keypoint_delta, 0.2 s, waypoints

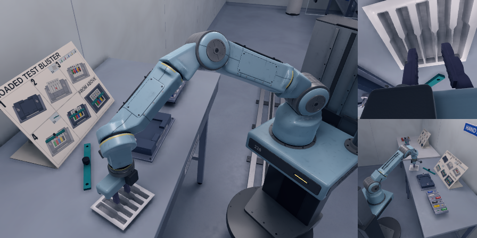R -152 635 495, 0 100 0, -55 0 -83, 33. Base. Camera 680, 0 61 79, 100 0 0

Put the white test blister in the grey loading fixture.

R499508501
